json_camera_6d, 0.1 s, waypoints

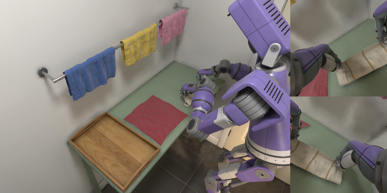R 394 -100 1440, -13 72 68, -75 -52 41, 0, tips 15 41 125, 21 52 126, 4 50 124, -12 45 121. L 283 -8 1341, -2 63 77, 75 52 -41, 0, tips 11 -47 123, 21 -53 126, 4 -62 124, -12 -50 120. Base. Camera 972, -2 -74 -68
{"right": {"position": [0.394, -0.100, 1.440], "rotation": [-0.646, 0.454, -0.614, -0.751, -0.520, 0.407], "gripper": 0.000, "thumb": [0.015, 0.041, 0.125], "index": [0.021, 0.052, 0.126], "middle": [0.004, 0.050, 0.124], "ring": [-0.012, 0.045, 0.121]}, "left": {"position": [0.283, -0.008, 1.341], "rotation": [0.658, -0.574, 0.488, 0.753, 0.518, -0.405], "gripper": 0.000, "thumb": [0.011, -0.047, 0.123], "index": [0.021, -0.053, 0.126], "middle": [0.004, -0.062, 0.124], "ring": [-0.012, -0.050, 0.120]}, "base": [0.000, 0.000, 0.000]}

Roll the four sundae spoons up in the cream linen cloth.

{"right": {"position": [0.378, -0.098, 1.458], "rotation": [-0.649, 0.456, -0.609, -0.754, -0.495, 0.432], "gripper": 0.000, "thumb": [0.017, 0.057, 0.119], "index": [0.020, 0.041, 0.122], "middle": [0.004, 0.048, 0.123], "ring": [-0.012, 0.045, 0.121]}, "left": {"position": [0.272, -0.006, 1.359], "rotation": [0.655, -0.581, 0.483, 0.756, 0.499, -0.424], "gripper": 0.000, "thumb": [0.017, -0.058, 0.119], "index": [0.020, -0.042, 0.123], "middle": [0.004, -0.061, 0.124], "ring": [-0.012, -0.050, 0.120]}, "base": [0.000, 0.000, 0.000]}
